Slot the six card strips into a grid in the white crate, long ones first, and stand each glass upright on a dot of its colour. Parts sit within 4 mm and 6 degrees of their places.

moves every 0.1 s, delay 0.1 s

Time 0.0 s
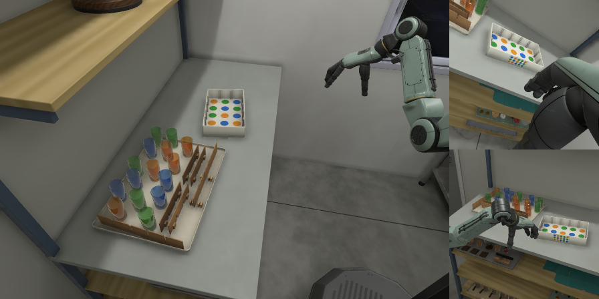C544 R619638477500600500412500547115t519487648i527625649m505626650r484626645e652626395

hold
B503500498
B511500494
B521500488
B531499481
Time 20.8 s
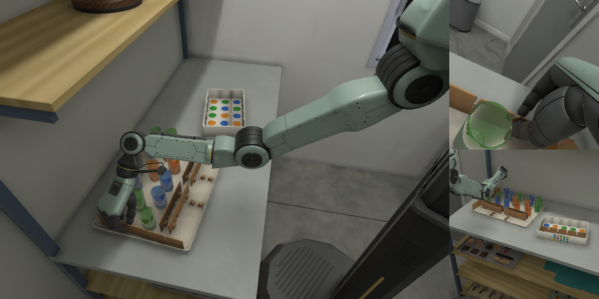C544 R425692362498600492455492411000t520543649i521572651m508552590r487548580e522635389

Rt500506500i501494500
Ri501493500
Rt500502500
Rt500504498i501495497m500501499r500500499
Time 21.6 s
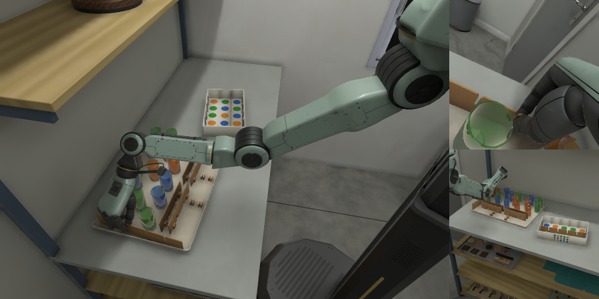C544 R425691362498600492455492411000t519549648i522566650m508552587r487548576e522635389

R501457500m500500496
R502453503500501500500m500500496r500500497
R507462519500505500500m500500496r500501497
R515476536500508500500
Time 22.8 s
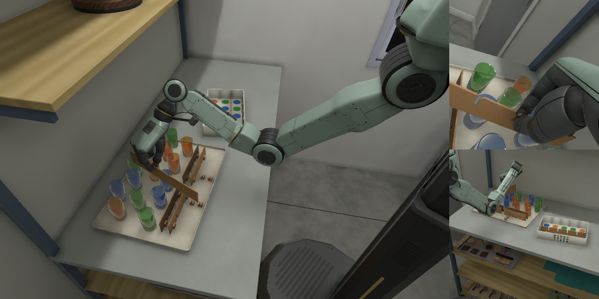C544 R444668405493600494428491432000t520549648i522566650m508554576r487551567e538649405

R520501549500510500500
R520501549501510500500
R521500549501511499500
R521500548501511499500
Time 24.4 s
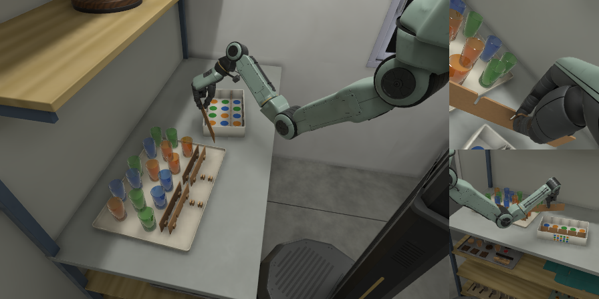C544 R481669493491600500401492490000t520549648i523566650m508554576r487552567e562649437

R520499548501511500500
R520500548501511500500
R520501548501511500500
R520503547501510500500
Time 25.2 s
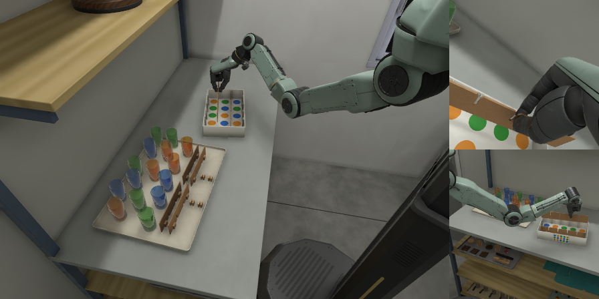C544 R496672530492600503402492519000t520549648i523566650m508554576r487552567e568639453

hold
hold
hold
hold
R500508500500501501500
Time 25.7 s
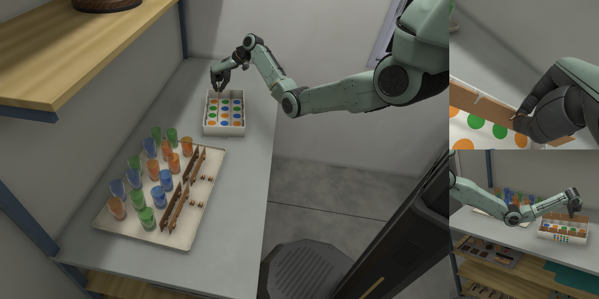C544 R496672530492600503402492518000t520549648i523566650m508554576r487552567e568639453

R501515501500502502500
R501514500
R500509500
R500507499
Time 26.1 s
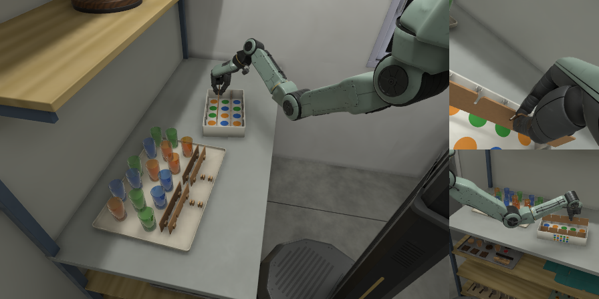C544 R497677531490599503403490520000t520549648i523566650m508554576r487552567e570641452

R500506499
R500507500499500500500
R500509500498501500500
R500512501498501500500
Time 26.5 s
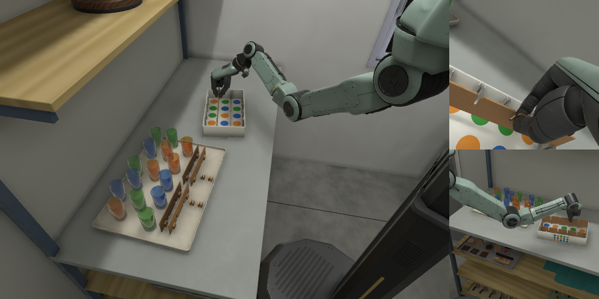C544 R497680530490599503403490520000t520549648i523566650m508554576r487552567e570641452

R500515501
R500517501
R500517500
R500516500
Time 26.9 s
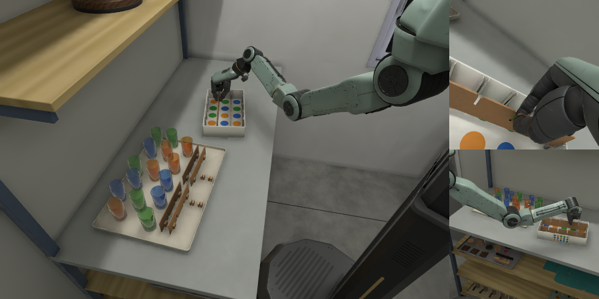C544 R497687531490600501403491521000t520549648i523566650m508554576r487552567e570641452

R500515500
R500512500t503509497
R500508499
R500506499499500500500
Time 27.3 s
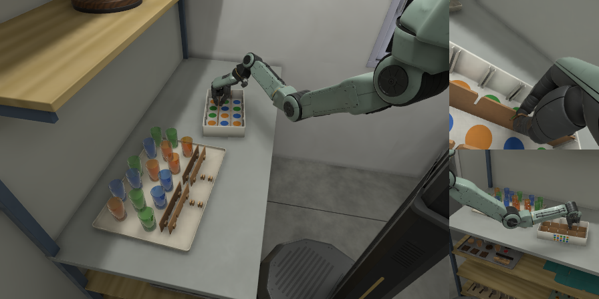C544 R497693531490600501403490521000t520549648i523566650m508554576r487552567e570642451

hold
hold
hold
R499504499t501505499i500494498
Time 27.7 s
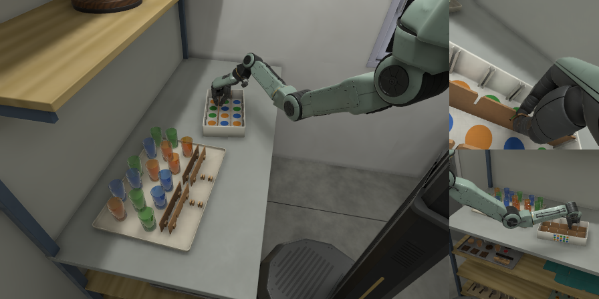C544 R497693531490599501403490521000t520549648i523566650m508554576r487552567e570641452

R499502499t500501500i500499500
Rt500499500i500501500
hold
Rt500499500i500501500
Rt501499500i500501500
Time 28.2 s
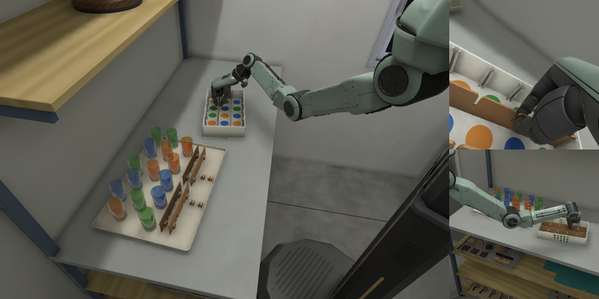C544 R497693531490600500403490521000t520547649i522567650m508554576r487552567e570641452

Rt501496500i500505500
Rt500493500i499506500m500499506r500498505
R500498500i499505500m500499505r500496508
R500487498m500499509r500497509
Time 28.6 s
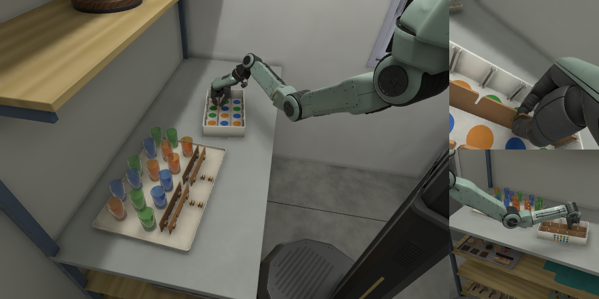C544 R496693531490600500403490521000t520544649i522571650m508554577r487552568e570641452

R500476494r500499507
R497478480500501501500m499501505r500500505
R494486466499502502500m500500503
R492492457498502502500m500500503
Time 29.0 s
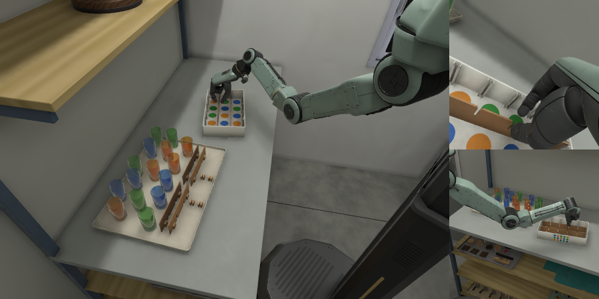C544 R496685527489599501403490522004t520540649i521573650m508553585r487549578e570645448

R491495452498502502500
R491498449498503503500m500500502
R491498448497503503500
R492499448497503503500
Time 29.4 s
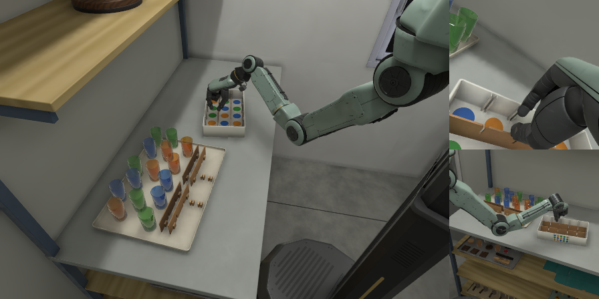C544 R492683506485599499404486526004t520540649i521573650m508553588r487548579e573657433

R491500448498502503500
R491500448498502502500
R491500448497503502500
R491501449497503503500
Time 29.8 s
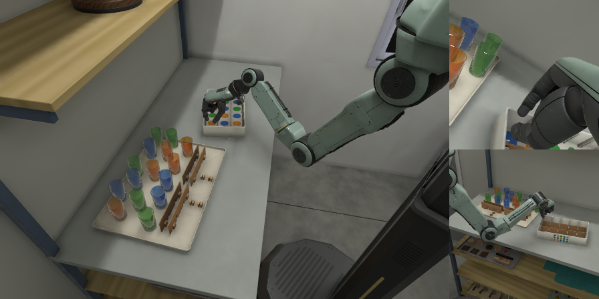C544 R488682483481598498406483531004t520540649i521573650m508553589r487548579e576666417

R491501449498502503500
R491500449498502503500
R491500449498502503500
R492500449498503502500
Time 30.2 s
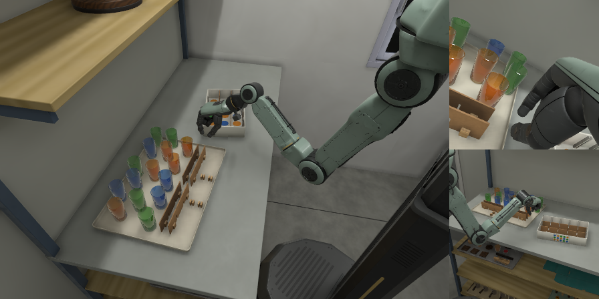C544 R483682460477597496409480535004t520540649i521573650m508553589r487548579e582672403

R492501449498503502500
R492501454498502503500
R493502463498501503500
R496503476
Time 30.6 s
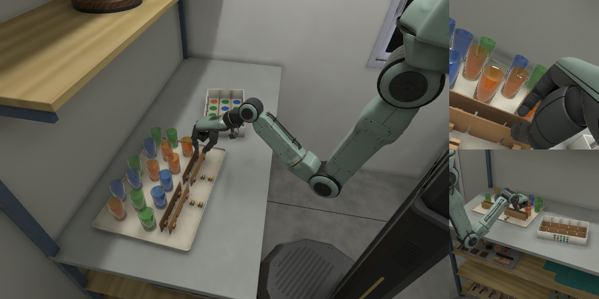C544 R479682437473596495411477540004t520540649i521573650m508553589r487548579e588674392

R498502490499500500500
hold
hold
hold
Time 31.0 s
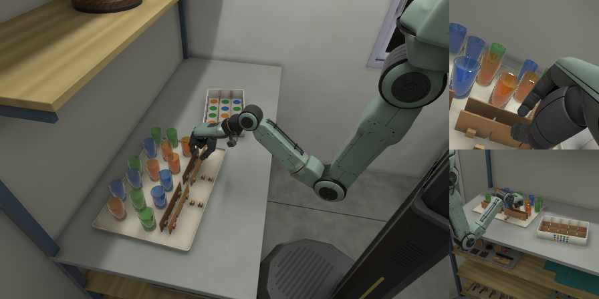C544 R478683431472596494412477541004t520540649i521573650m508553589r487548579e590675390

R501508501
R501517501
R500519500
R500515500t500502500i500498500
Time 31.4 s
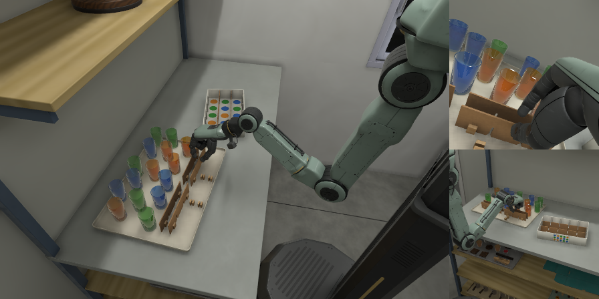C544 R478687431472596493412477541004t520540649i521573650m508553589r487548579e592675389

R500511500t500505500i500495500
R500507500i501494500
R498504501t500505500i501494500
R497501501t500504500i501494500
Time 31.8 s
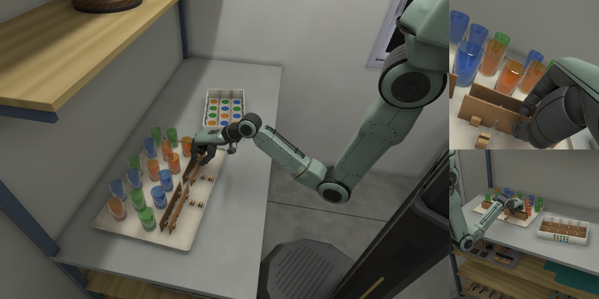C544 R478692431472596493412477541000t520543649i522569651m508553589r487548579e593675388

R497500501t499504500i500495500
hold
Rt500504498i500495498
Rt501508497i502492497m500500497r500500497
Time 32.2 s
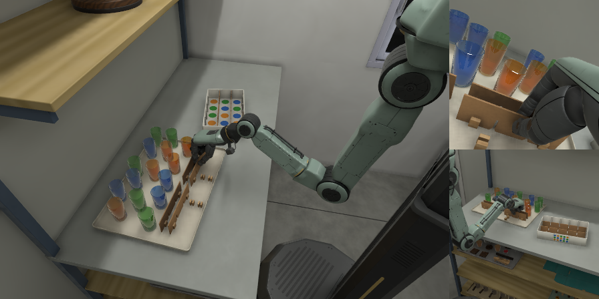C544 R477692431472596493412477541000t519546649i522565651m508553589r487548579e593675389

R500498500t501511496i502489496m500500496r500500496
R500486500499502500500i502490496
R500474501499504500500m500500496r500500497
R502469506499509499500t501510497m500500496r500500497
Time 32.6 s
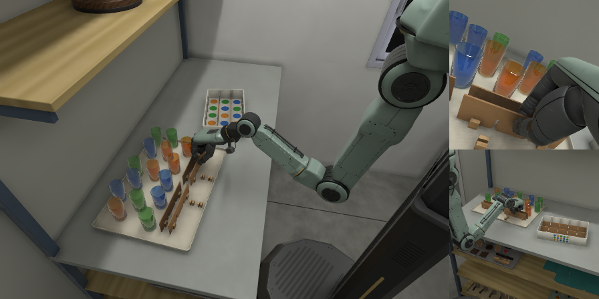C544 R477690431472596493412477542000t520547648i523564650m508553586r487548576e592675389

R504468511499515498500r500500497
R507472519499517498500m500500496r500501497
R510478525499518498500m500500496r500501497
R511483529498518498500
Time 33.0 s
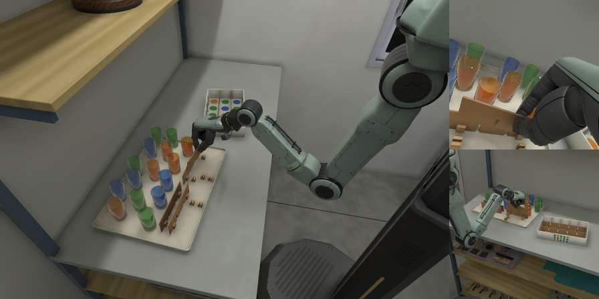C544 R479676437473596497422479559000t519547648i523563650m508553581r487549572e586674391

R512487532498518497500m500500497r500501497
R512491533499518497500
R512493533499517497500t502510497m500501498r500501498
R512495534499518497500
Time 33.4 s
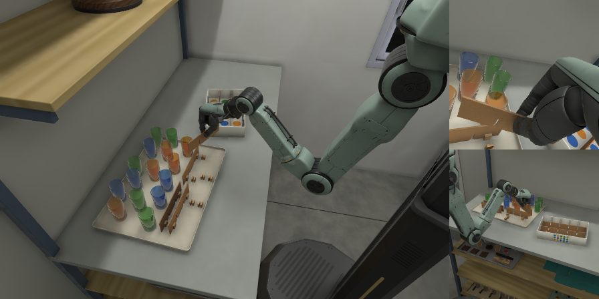C544 R485670450475597501440484579000t519547648i523563650m508553577r487550569e580672395

R512497534499518498500r500501499
R513499533499517497500
R513499534499518497500
R512499534499518498500
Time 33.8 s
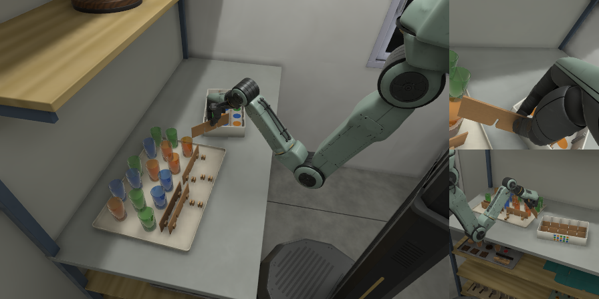C544 R491669466480598505463488592000t520547648i523564650m508554576r487551568e575670401

R512500534499518497500
R512500533499518497500
R512501533499517498500
R512502534499517497500
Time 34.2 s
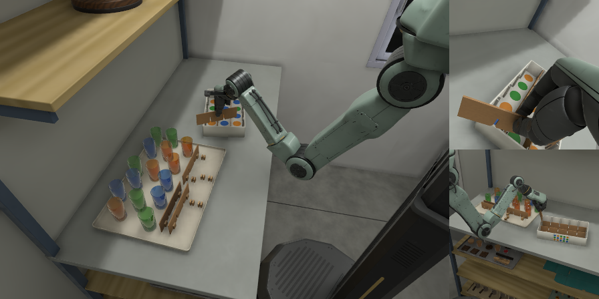C544 R496669481485599507490491599000t520547648i523564650m508554576r487551567e569667407

R512504533499517497500
R509507525500515498500
R506509517500511499500
R503506508500506499500
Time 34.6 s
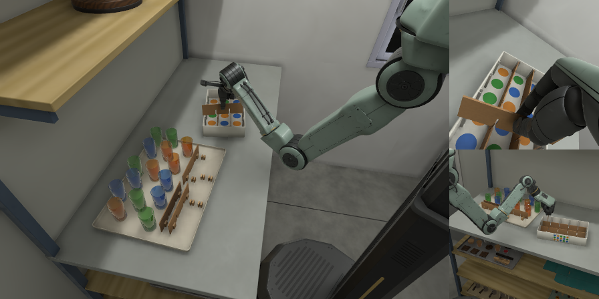C544 R502671495490599508515493599000t520547648i523564650m508554576r487551567e564663414

R501502502
R500500500
hold
R500500500
R501503499503501499500
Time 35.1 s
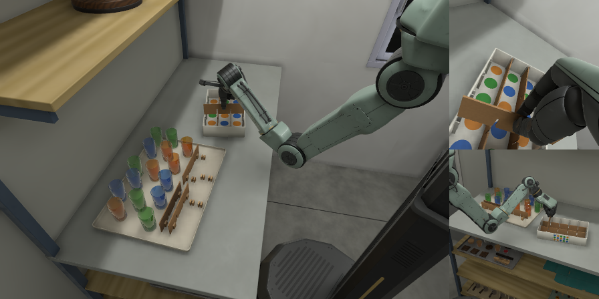C544 R503672497491599509520493598000t520547648i523564650m508554576r487551567e563662415

R502506499505502499500
R501508499
R500508500501501500500
R500509500
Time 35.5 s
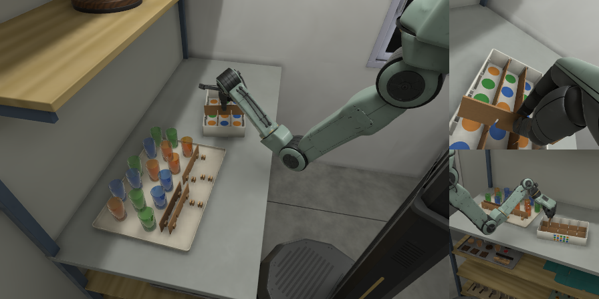C544 R503674497492599513522488597000t520547648i523564650m508554576r487551567e565663413

R500509500
R500507500
R499506500500500501500
R500507500500500502500
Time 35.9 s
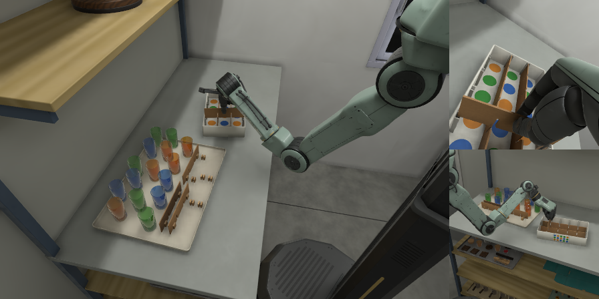C544 R503678497493599514522488597000t520547648i523564650m508554576r487551567e566664412

R502508500500500503500
R502511500500500503500
R502515500500500502500
R502518500500500501500
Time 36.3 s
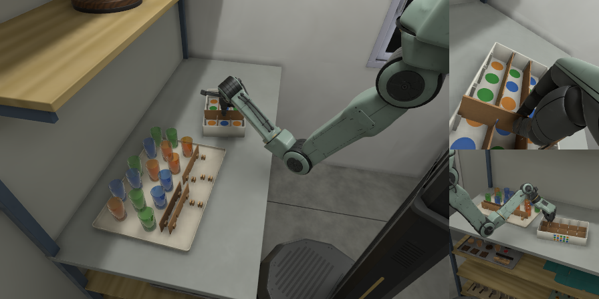C544 R503682497489598514523489597000t520547648i523564650m508554576r487551567e568666410

R501519500
R500519500
R500518500
R500515500
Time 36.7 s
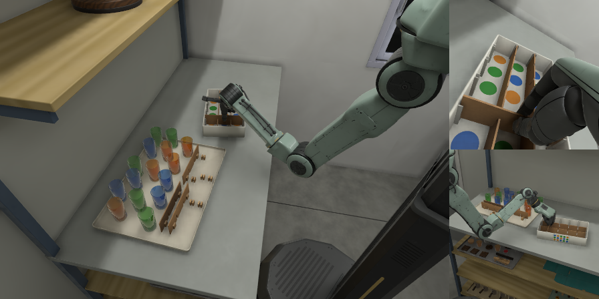C544 R504689497488598514523489597000t520547648i523564650m508554576r487551567e571667409

R500511500
R500507500
hold
hold
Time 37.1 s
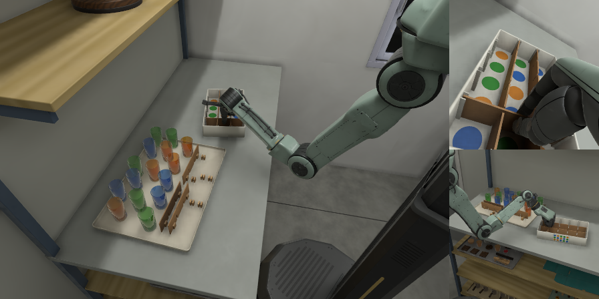C544 R504692497488598514523489597000t520547648i523564650m508554576r487551567e572668408

R500503500t501505499i500496499
R500501500t501500500i500499500
R500501500t500499500i500501500
hold
Rt500499500i500501500
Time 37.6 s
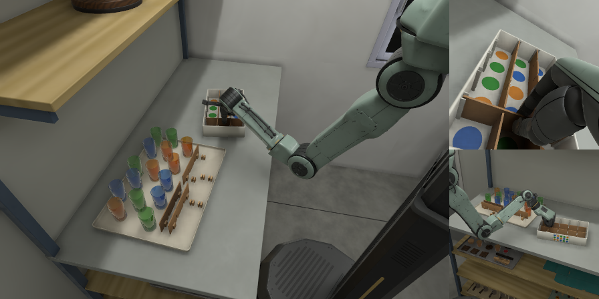C544 R503692497488598514523489597000t520546649i522565651m508554576r487551567e572668408

Rt500499500i500501500
Rt500495500i499505500m500500501r500500501
Rt500493500i499508499m500501504r500498506
R500498500t500495500i499507500m500499505r500499506
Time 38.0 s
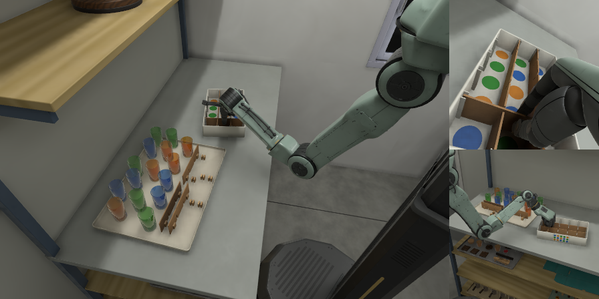C544 R504693497488598514523489597000t519543649i522568650m508554577r487551568e572668408

R500488500500499500500t500498500i499504500m500499509r500499506
R499476498500496500500m500499505r500499506
R495475489500491499500m500501505r500499506
R489480479501485498500m500500503r500499504
